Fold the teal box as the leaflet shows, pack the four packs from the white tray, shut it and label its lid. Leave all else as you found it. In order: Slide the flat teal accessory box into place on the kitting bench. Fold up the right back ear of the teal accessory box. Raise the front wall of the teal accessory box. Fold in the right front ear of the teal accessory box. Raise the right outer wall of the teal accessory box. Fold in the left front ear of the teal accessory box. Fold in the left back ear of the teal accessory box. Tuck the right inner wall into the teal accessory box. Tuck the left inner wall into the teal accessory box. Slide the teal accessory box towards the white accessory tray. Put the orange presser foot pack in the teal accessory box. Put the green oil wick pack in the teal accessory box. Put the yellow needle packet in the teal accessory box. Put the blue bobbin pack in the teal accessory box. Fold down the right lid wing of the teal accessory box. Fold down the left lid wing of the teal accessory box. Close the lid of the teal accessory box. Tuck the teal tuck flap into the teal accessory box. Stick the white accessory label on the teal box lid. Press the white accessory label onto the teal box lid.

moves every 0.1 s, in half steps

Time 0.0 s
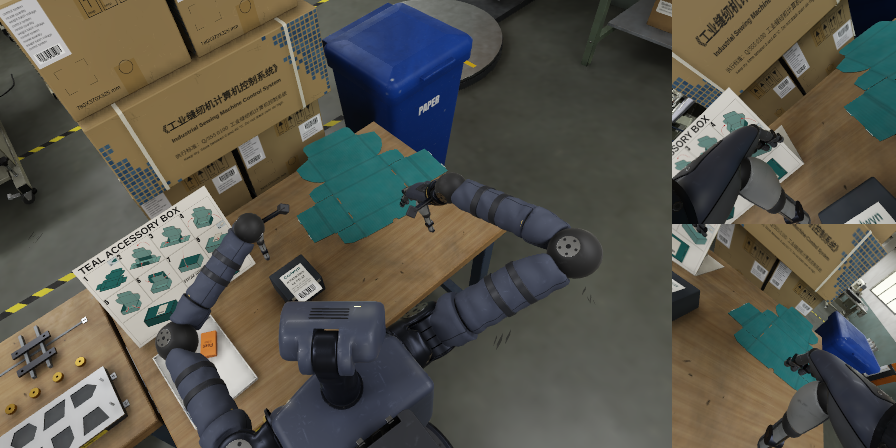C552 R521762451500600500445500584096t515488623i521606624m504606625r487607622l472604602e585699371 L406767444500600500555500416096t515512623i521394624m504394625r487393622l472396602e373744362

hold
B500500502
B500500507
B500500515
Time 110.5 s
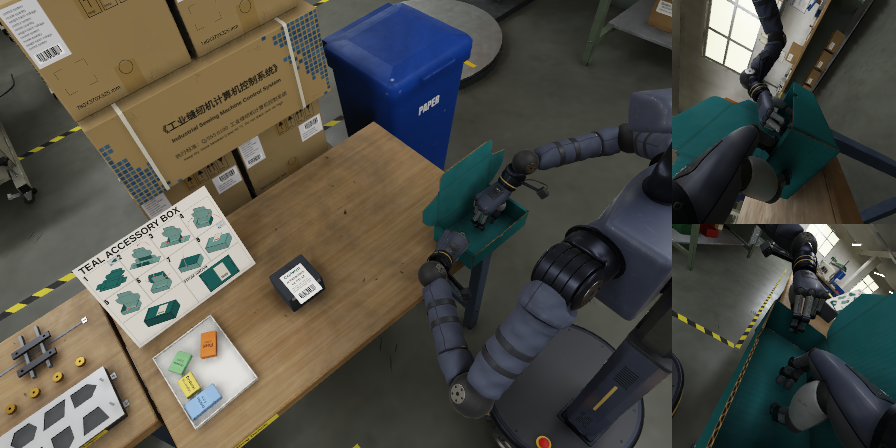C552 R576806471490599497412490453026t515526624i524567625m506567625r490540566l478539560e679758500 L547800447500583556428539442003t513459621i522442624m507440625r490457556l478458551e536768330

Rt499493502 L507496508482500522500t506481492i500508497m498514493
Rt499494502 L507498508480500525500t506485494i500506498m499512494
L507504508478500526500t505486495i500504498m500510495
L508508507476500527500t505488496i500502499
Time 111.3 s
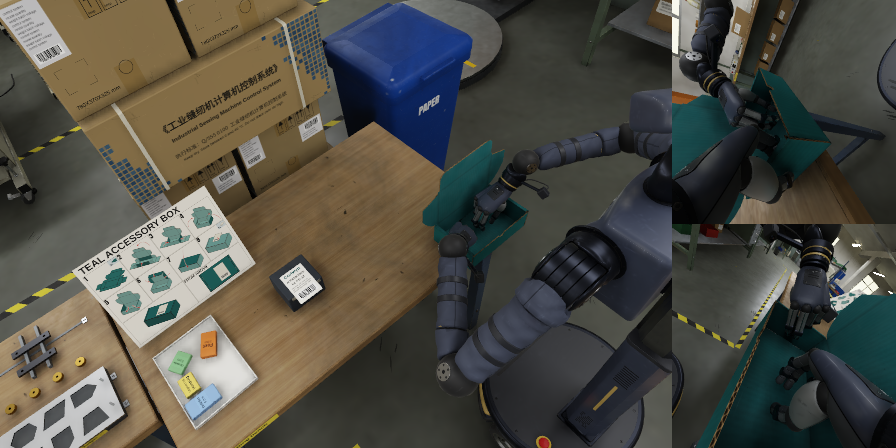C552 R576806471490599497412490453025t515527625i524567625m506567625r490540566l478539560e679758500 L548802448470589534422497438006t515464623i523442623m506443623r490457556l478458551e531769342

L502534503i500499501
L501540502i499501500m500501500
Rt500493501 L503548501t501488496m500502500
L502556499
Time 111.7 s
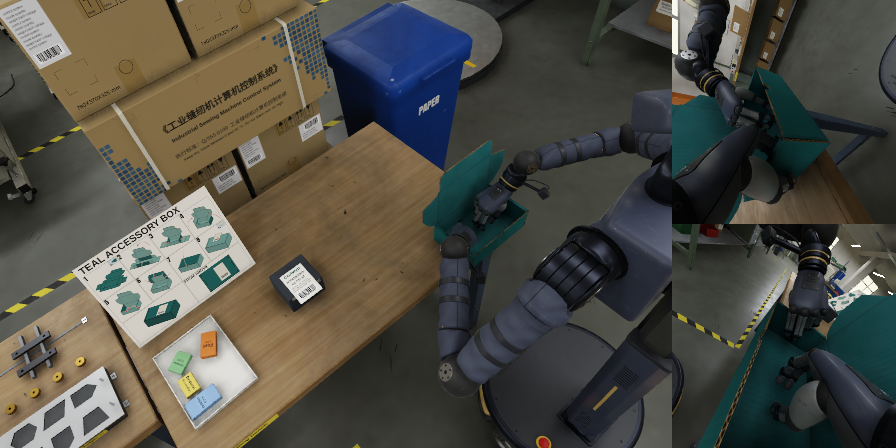C552 R577806471490599497412490453025t514527624i524567625m506567625r490540566l478539560e679758500 L548803449469588536422498437008t515466624i523443623m506445623r489457553l478458550e532770342

L502564499
Rt502492501 L501564497491500496500
L499560494r501499504
L496544493
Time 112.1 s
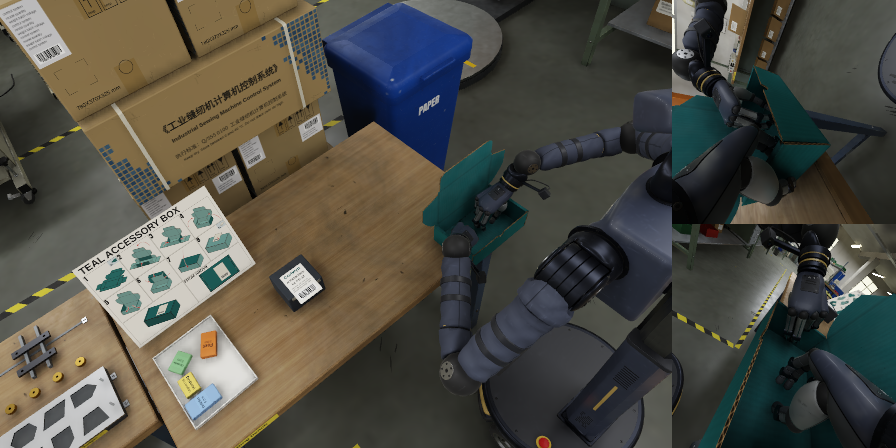C552 R577806471489599497412489453024t514528623i524567625m506567625r490540566l478539560e679758500 L549804449468588534422496437010t514470624i522443623m506446623r489458551l477458550e532771343

Rt503491502 L493526492
Rt503491502 L494510494
Rt502491502 L494498494
L496496498
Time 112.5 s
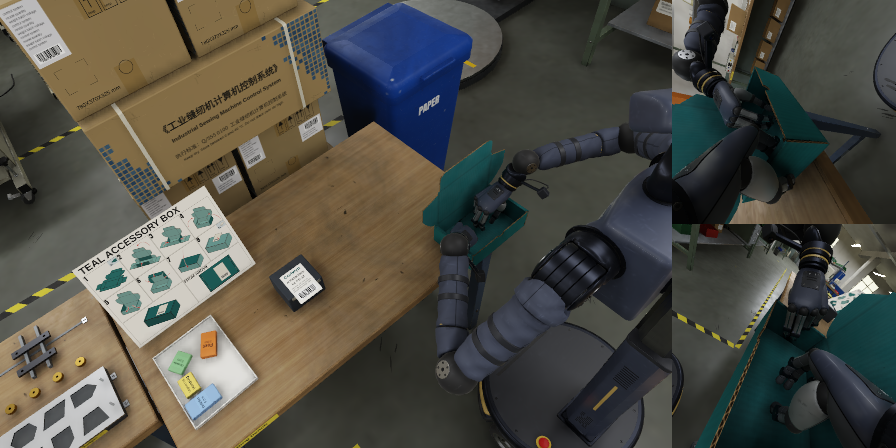C552 R576806471490599497412490453025t516527624i524567625m506567625r490540566l478539560e679758500 L548803448469590532422496438006t514465624i522443623m506444624r490456555l478458551e531770343

Li500501500m500503498
Lt502488497m500505498
hold
Rt500492502 Li500502500
L498502501t501487496m499506497
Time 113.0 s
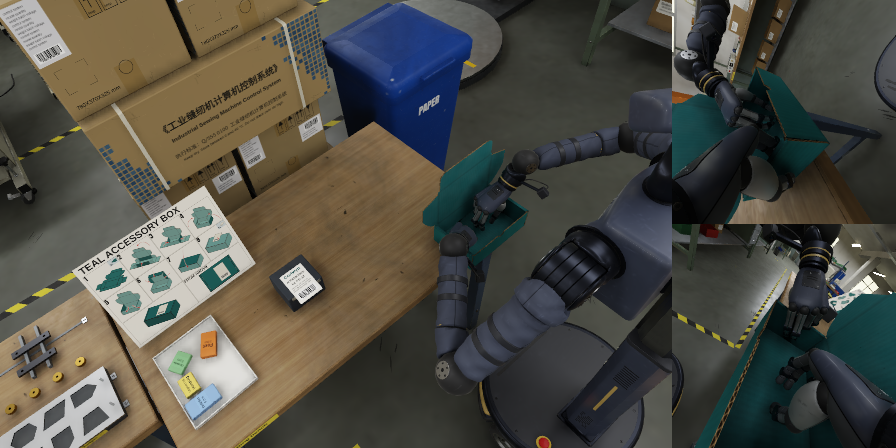C552 R576806471490599497412490453026t516526624i524567625m506567625r490540566l478539560e679758500 L548803448470590532422497437006t515464624i523443624m506444624r490456555l478458551e530770343

R504498500 Lt502481493i499506498m499510495
R502456499 Lt502477491i499507497m499511494
R503414501t500496501e501468522 Lt502476490i499508497m500512494
R512396500t499505499e507456528
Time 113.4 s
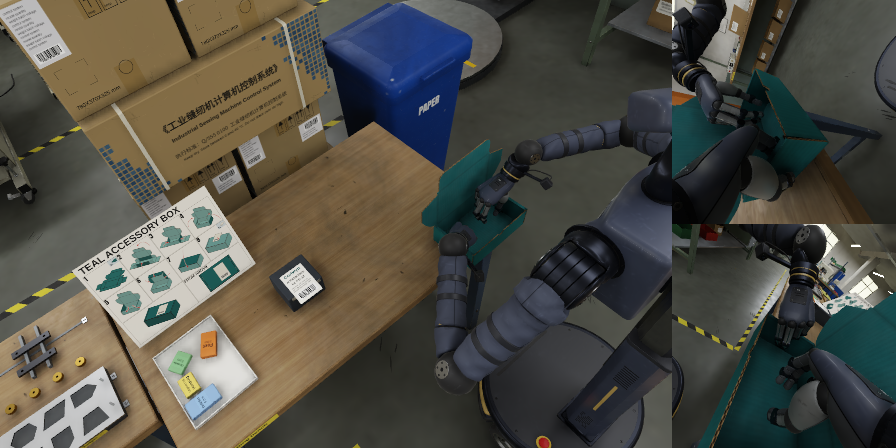C552 R577794471490599496412489453032t516519626i524567625m506567625r490540566l478539560e679755503 L548803448470590532422497437004t515463624i523444624m507445624r490456555l478458551e530770343

R527400503t499507499e518454524
R543408507
R558418513t500503499 L492502502
R571430515 L476500507
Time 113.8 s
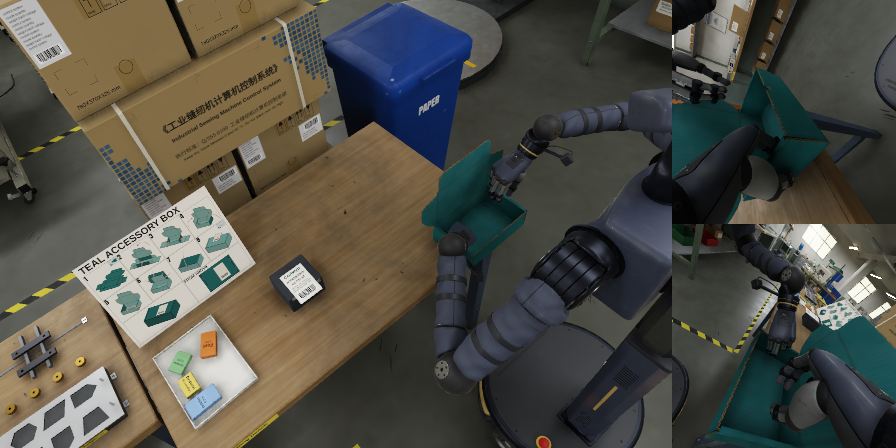C552 R588774473490599496412489454026t515526625i524567625m506567625r490540566l478539560e686745507 L547803448470590532422497438004t515463624i523444624m508444624r490456555l478458551e530769343

R561452514 L456500511
R529478506 L441500513
L428500516e483488510
L418500517e483488514
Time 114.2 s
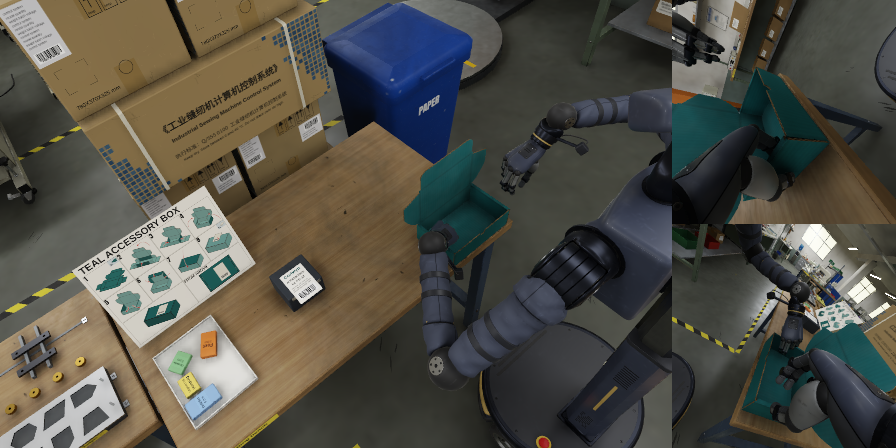C552 R593769474490599496412489454025t515527624i524567625m506567625r490540566l478539560e694741508 L533803451470590532422497438004t515463624i523444624m508444624r490457555l478458551e526766344

R498502501 L412498520e481488520
L411498521
L412498520
L411498518
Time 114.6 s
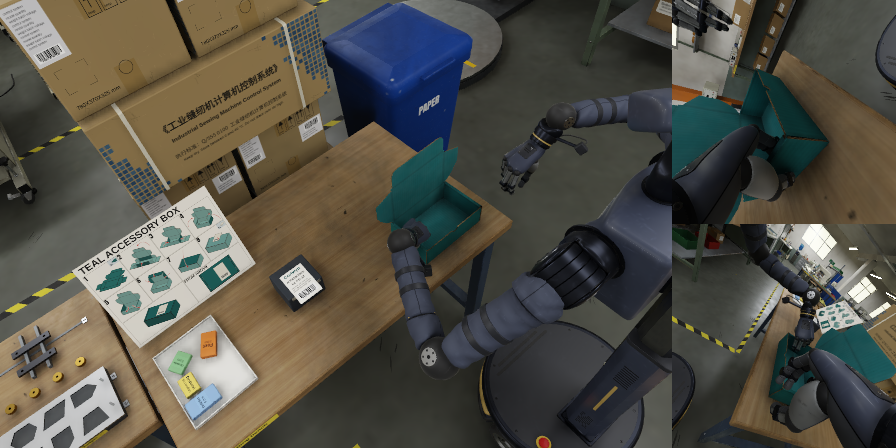C552 R593770475490599496412489454025t515527624i524567625m506567625r490540566l478539560e694741508 L513802455471590532422497438004t515463624i523444624m508444624r490457556l478458551e522764350

L411498518t501477491i499507497m498513493
L412498520
L412498520500502500500
L412496520
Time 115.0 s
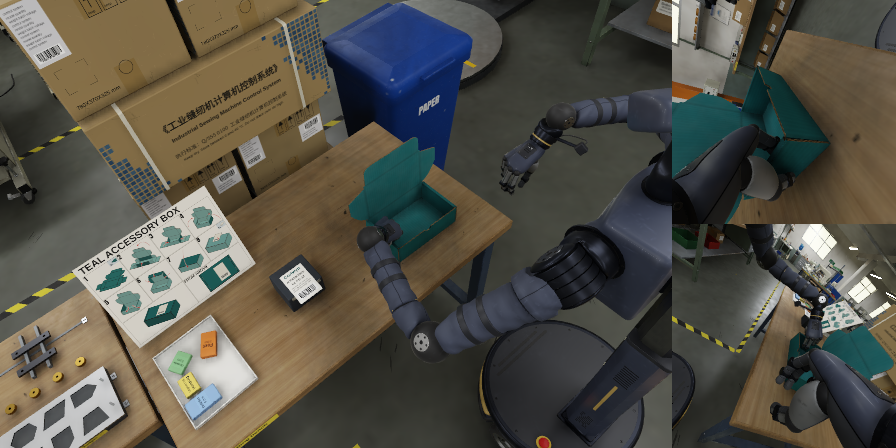C552 R593770475490599496412489454025t515527624i524567625m506567625r490540566l478539560e694741508 L494802459471590532421497438004t515464624i523445624m509445624r490457556l478458551e519761359

L412498520
L410498519
L416498518
L427498517
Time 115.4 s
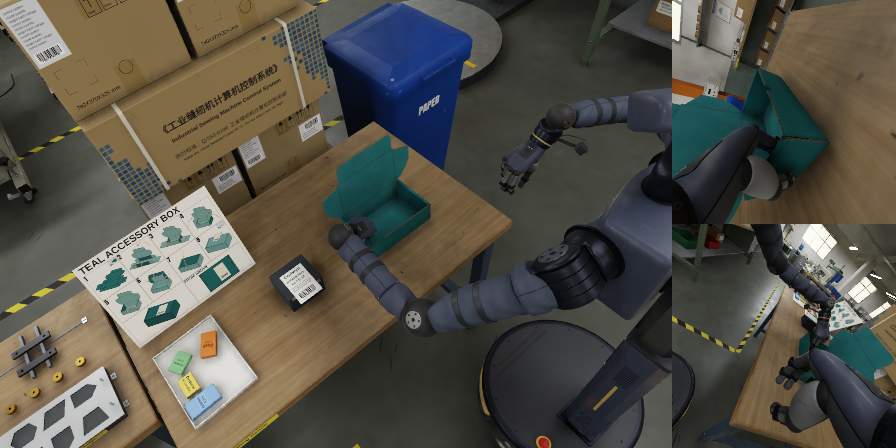C552 R593770475490599496412489454025t515527624i524567625m506567625r490540566l478539560e694741508 L475802464472590533421497438004t515464624i523444624m509445624r490457556l478458551e515757372

L438498512
L450498510
L469498506
L487500501
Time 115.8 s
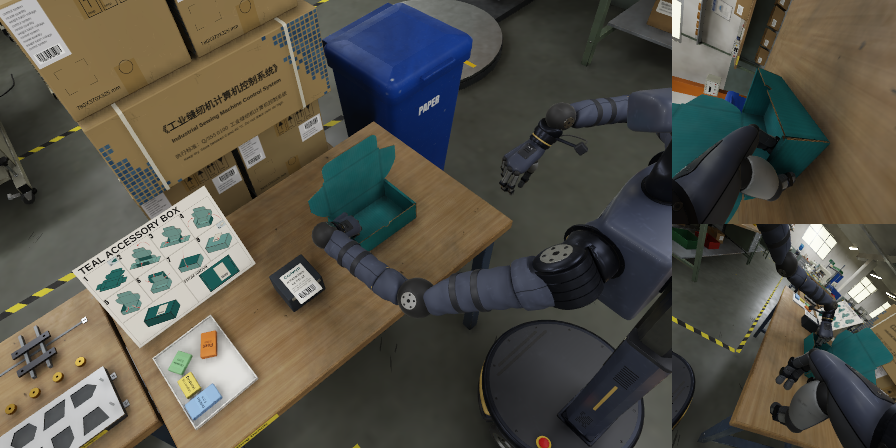C552 R593770475490599496412489454025t515527624i524567625m506567625r490540566l478539560e694741508 L466801465471590532421497438004t515464624i523444624m509445624r490457556l478458551e513752382

L497500499
Lt502477490i499506498m496514492
hold
Lt501488496i499503499m498507496
